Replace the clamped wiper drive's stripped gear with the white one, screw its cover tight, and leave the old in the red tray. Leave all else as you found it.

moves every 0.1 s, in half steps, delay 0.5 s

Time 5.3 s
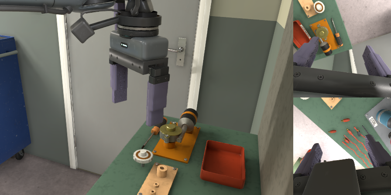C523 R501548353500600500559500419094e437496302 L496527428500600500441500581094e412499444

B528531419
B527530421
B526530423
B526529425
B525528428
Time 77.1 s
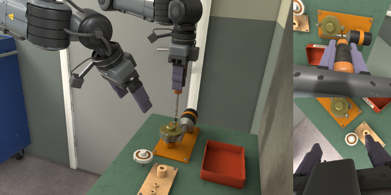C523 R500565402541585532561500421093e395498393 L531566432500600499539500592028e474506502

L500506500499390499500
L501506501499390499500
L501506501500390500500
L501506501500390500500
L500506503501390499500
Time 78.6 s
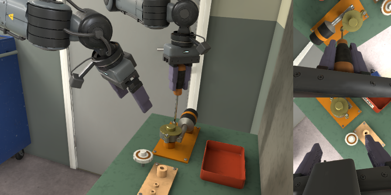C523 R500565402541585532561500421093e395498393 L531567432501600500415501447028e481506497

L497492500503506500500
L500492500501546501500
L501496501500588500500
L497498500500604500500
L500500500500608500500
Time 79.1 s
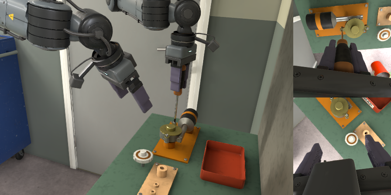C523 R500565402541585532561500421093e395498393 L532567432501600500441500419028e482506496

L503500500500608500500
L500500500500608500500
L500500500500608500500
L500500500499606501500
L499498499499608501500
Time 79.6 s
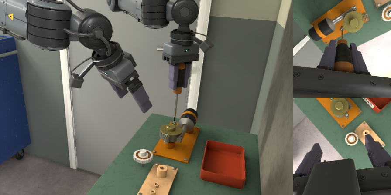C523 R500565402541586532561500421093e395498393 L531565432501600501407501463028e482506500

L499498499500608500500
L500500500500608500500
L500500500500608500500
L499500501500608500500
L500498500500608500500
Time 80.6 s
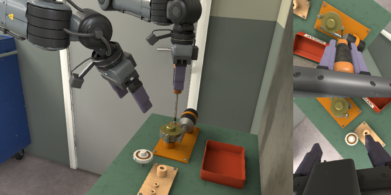C523 R500565402541585532561500421093e395498393 L531566432500600499524501597028e473506502

L499500501501608499500
L500500500500608500500
L501498501501608501500
L500500500501608501500
L500500500500608500500
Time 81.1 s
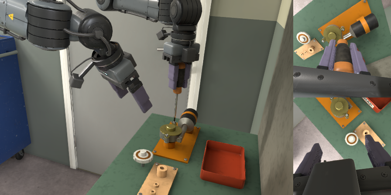C523 R500565402541586531561500421093e395498393 L531565432500600499596501528028e473506499

L500498500500608500500
L500500500500608500500
L500500500500606500500e506500491
L501500501500606500500e500500500
L499500501500608500500e500500503
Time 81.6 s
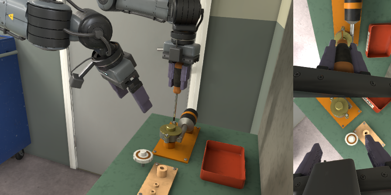C523 R500565402541586531561500421093e395498393 L531566433499600501579501438028e475506495

L500498500500602500500e501500504
L501498499500562500500
L500500500500520500500
hold
L500500500500500500500
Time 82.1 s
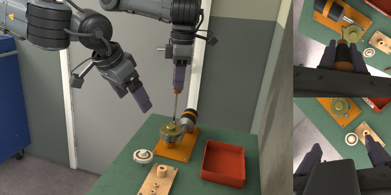C523 R500565402541586532561500421093e395498393 L531566433500600501477501403028e478506492

hold
L501502499
L503504497
L503506497
L501510499500492500500
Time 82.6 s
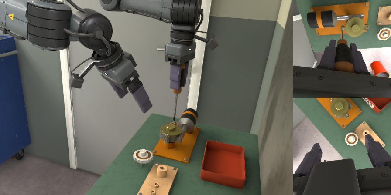C523 R500565402541585532561500421093e395498393 L531565433500600501442501419028e478506492

L500508500500456500500
L499506499500416500500
L497506500500398500500
L497506500500392500500
L497506500499392499500
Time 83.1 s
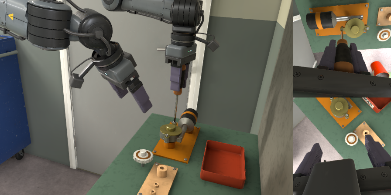C523 R500565402541585531561500421093e395498393 L532567432501600500443501418028e480506493

L497506500499394499500
L497506500497394500500
L497506500497392500500
L497506500497392500500
L497506497497394500500
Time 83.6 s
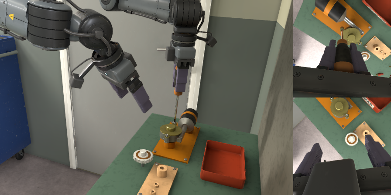C523 R500565402541585532561500421093e395498393 L532567432500600501522501402028e477506496

L497506497499394501500
L497506497497394500500
L497506497497392500500
L497506497497392500500
L499506496497394500500
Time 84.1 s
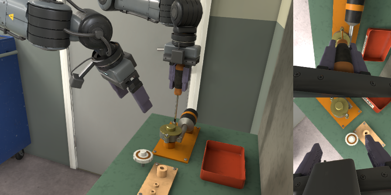C523 R500565402541585532561500421093e395498393 L532567432500600501594501467028e474506500

L500506497496394499500
L500506497496394499500
L500506497497394497500
L500506497497392497500
L500506497497392497500
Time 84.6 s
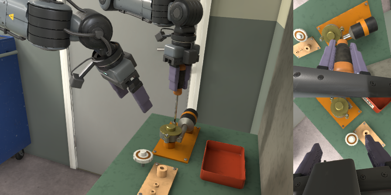C523 R501565402541585532561500421093e395498393 L531567432499600501578500563028e475506502

L500506497499394499500
L501506499499394499500
L500506500497392497500
L500506500497394497500
L500506500499394499500
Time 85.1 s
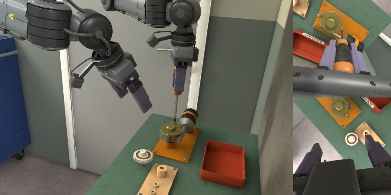C523 R500565402541585532561500421093e395498393 L531567432500600500477500597028e477506501

L500506500499394499500
L500506500500392497500e503500489
L500506500501392499500e499502499
L499506501499394499500e493502499
L497506500499394499500e491500497
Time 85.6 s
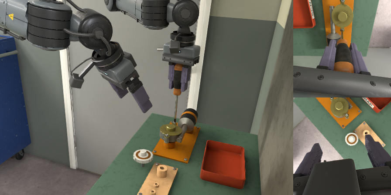C523 R500565402541585531561500421093e395498393 L531567432500600500405500533028e481506496

L497506500500394500500e494500497
L499506501500400500500
L497506500500438500500
L497506500500478500500
hold
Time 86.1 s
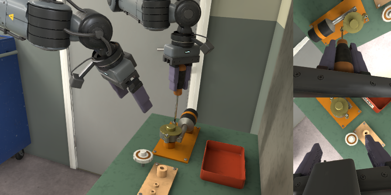C523 R500565402541586532561500421093e395498393 L532567432501600501422501437028e483506496

hold
L497492500
L499478501e520498528
L506462511e535496545
R501500501499500501460 L516454527
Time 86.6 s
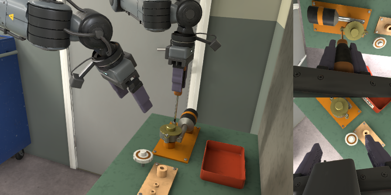C523 R500565402541585532561500421093e395498393 L532567432500600501460501408028e485506494

R506504506497496503460 L535466550
R513510510496492504460 L549484573e492498545
R522518518490488507500 L555494584e477502539
R532524525485482510460 L555494584
R539528529482478513500 L552494578
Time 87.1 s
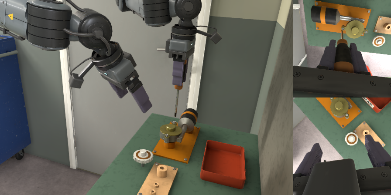C523 R500565402541586531561500421093e395498393 L532561434501600501460501408028e490505500

R542530532480478515500 L546496567
R540530533480476515500 L531498549
R542530532480476515500 L519498529
R542530529480476515500 L510498513
R540530530480476515500
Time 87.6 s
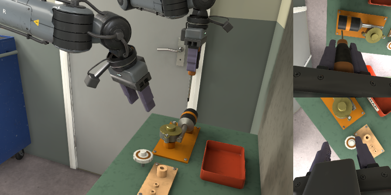C523 R508570407530592527572497430049e406503389 L547556456500600500460500408028e490505513

R542528532480476515500 L500500500
R542528532482476513500
R536534526483480512500
R527540521487484510500
R516544512494490506500
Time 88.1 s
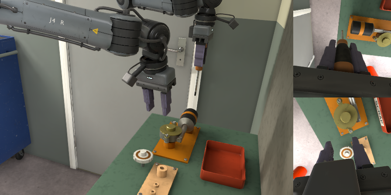C523 R518578415513598515585497448042e424506383 L552556464500600501460501408028e489504514

R507546504499496501500
R500542500
R500530500
R501514501
hold
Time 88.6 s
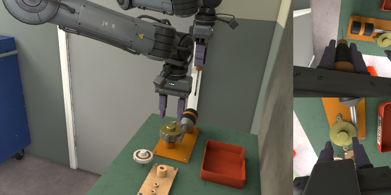C523 R528589423500600501594500465042e452504385 L552556464500600501460501408028e489504514

hold
R499500501500500500460
R499500499500500500460
R500500500500500500460
R500500500500500500460
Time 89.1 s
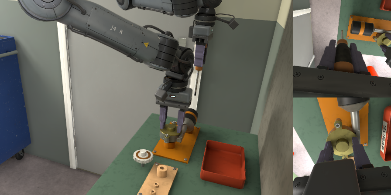C523 R528596422500600500594500466042e456503385 L552556464500600501460501408028e489504514

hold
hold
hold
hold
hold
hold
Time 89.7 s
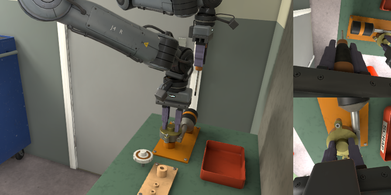C523 R528596422500600500594500466027e456503385 L552556464500600501460501408028e489504514

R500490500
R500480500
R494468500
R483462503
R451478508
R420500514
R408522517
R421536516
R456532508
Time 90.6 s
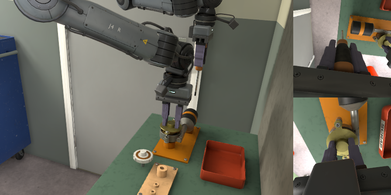C523 R527592423500600500594500466028e453504385 L552556464500600501460501408028e489504514

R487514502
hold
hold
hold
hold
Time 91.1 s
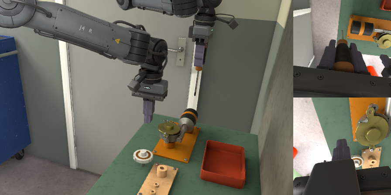C523 R507594426500600500594500466000e438506379 L552556464500600501460501408028e489504514

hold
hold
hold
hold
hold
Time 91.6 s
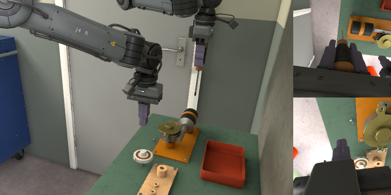C523 R507595426500600500594500466000e438506379 L552556464500600501460501408028e489504514

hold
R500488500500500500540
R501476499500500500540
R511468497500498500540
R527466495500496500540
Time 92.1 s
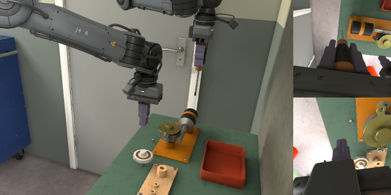C523 R507595426500600500594500466000e438506379 L552556464500600501460501408028e489504514

R547478492500494500531
R561494489500492500500
R566502489500492500500
R562506490500492500500
R544518492499494499500
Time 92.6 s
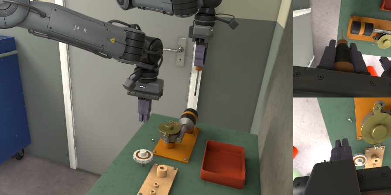C523 R508589426500600500594500467018e437506380 L552556464500600501460501408028e489504514

R523528494
R506530497
R501524501500500500500
hold
hold
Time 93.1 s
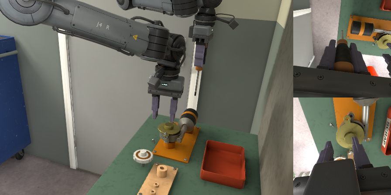C523 R524589423500600501596500474042e451504384 L552556464500600501460501408028e489504514

R501500499
R501502499500500500460
R500500500500500500460
R500498500500500500460
hold
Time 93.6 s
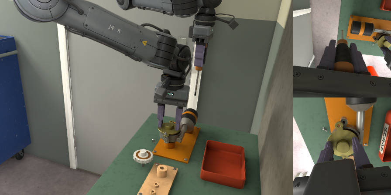C523 R526595423500600500597500474042e454503384 L552556464500600501460501408028e489504514

R500500500500500500467
hold
hold
hold
hold
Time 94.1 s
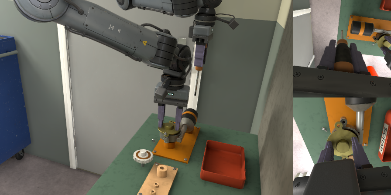C523 R526595423500600500597500474028e454503384 L552556464500600501460501408028e489504514

hold
R500490500
R499480499
R494468500
R482464502500502500500
R449478504500506500500
R417500506499510501500
R410522507500512500500
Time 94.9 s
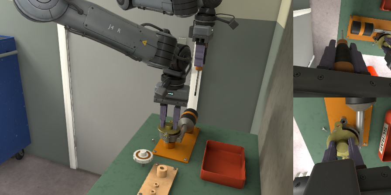C523 R526593423500600500597500474027e453504383 L552556464500600501460501408028e489504514

R425540506500510500500
R456564502
R484582502
R500570500
R503548500
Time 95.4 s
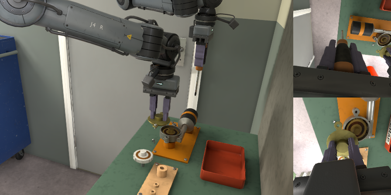C523 R513589424500600500595500469027e438506379 L552556464500600501460501408028e489504514

R500532500
R500522500
R500512500
hold
hold
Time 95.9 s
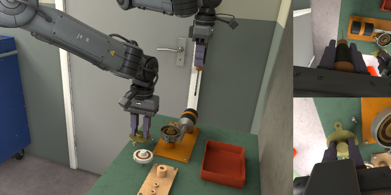C523 R505606424500600500594500466027e442506379 L552556464500600501460501408028e489504514

R501502499500500500513
hold
hold
hold
hold
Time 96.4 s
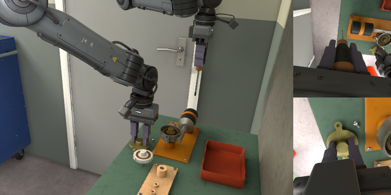C523 R505610424500600500594500466027e444505380 L552556464500600501460501408028e489504514

R500500500
hold
R500488500
R500474500
R500452500
R500432500500500500488
R506418500
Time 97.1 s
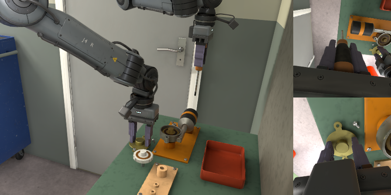C523 R505611424500600500594500466040e444505380 L552556464500600501460501408028e489504514

R517418500
R548446496
R578480494
R592498494
R583510494
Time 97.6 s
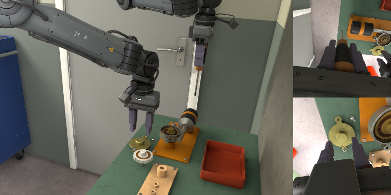C523 R505595424500600500594500466040e437506377 L552556464500600501460501408028e489504514

R555528498
R527540498
R507538498
R501528499
R500514500
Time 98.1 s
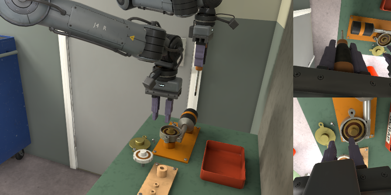C523 R522589423500600500594500466028e446505382 L552556464500600501460501408028e489504514

hold
hold
R500500500500500500472
hold
hold
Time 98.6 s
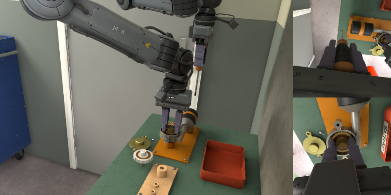C523 R528598422500600500594500466028e457503385 L552556464500600501460501408028e489504514

hold
hold
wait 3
R500488500
R500472500
R500450500
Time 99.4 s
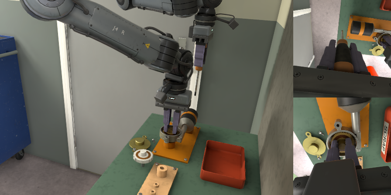C523 R528598422500600500594500466015e457503385 L552556464500600501460501408028e489504514

R501436499501500499500
R514440491504500493500
R529456484507500484500
R545480477508500474500
R552504472511500469500
R555514469514500466500
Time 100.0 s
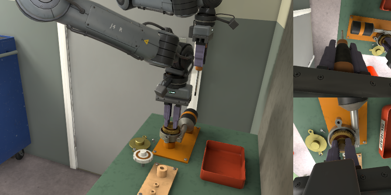C523 R528589423501600500594499466015e452504384 L552556464500600501460501408028e489504514

R555514469512500464500e492496459
R555512469512500464500
R555512472512500464500
R555512469512500464500
R555512469514500466500
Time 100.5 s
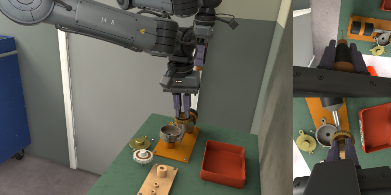C523 R537583418518598506593485465015e450504376 L552556464500600501460501408028e489504514

R555510469514500466500
R555512469511500466500
R548518474509500470500
R536524480509502476500
R520526488505502486500
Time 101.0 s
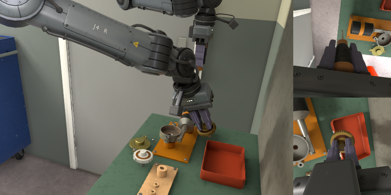C523 R552586409549586517583460462015e449503368 L552556464500600501460501408028e489504514

R506526497
R500516500
hold
hold
hold
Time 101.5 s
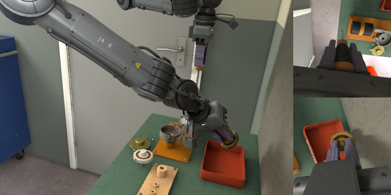C523 R565591402571566525569442457015e455501369 L552556464500600501460501408028e489504514

R500510500
R500522500
R500532500
R500538500
R500532500
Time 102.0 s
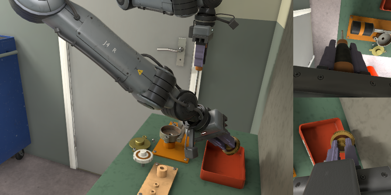C523 R566594402572564525568441456015e458501372 L552556464500600501460501408028e489504514

R500522500
R500512500
hold
hold
hold
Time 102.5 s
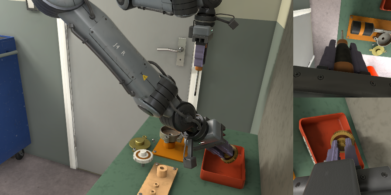C523 R566602401572564526568441456015e466499377 L552556464500600501460501408028e489504514

R500500500500498500512
hold
hold
hold
hold
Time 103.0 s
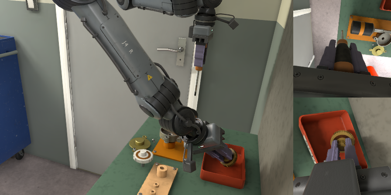C523 R566604401572564525568441456015e472496382 L552556464500600501460501408028e489504514

hold
R496496499
R487488496
R474478489
R464462485
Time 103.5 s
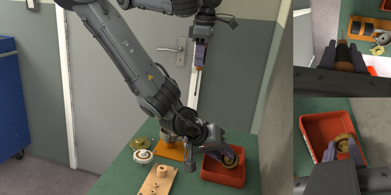C523 R566604401572564526568441457027e472496382 L552556464500600501460501408028e489504514

R460446487500500503505
R457434492499500507500
R452444498495500514500
R442472500492500523500
R435492501491500530500
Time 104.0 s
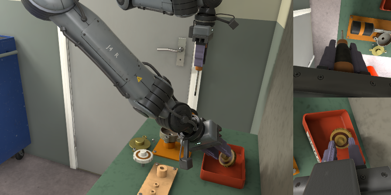C523 R561599400572565526569441457027e456501371 L552556464500600501460501408028e489504514

R434498503488500533500
R432500501486500534500
R431500503489500534500
R432500501489500534500
R431500500488500536500
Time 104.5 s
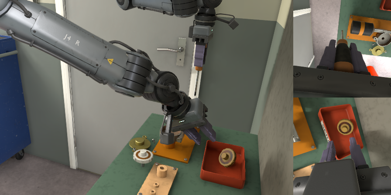C523 R545588398559578521578452460032e438502360 L552556464500600501460501408028e489504514

R429498501488500536500
R429498501489500534500
R431500503489500534500
R436498503488500533500
R452504504491500524500
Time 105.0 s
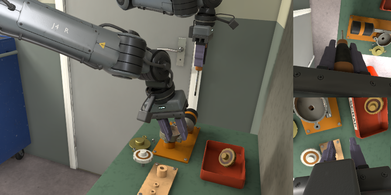C523 R527588398533594512589473464032e434502358 L552556464500600501460501408028e489504514

R477518503496500513500
R493520502
hold
hold
hold
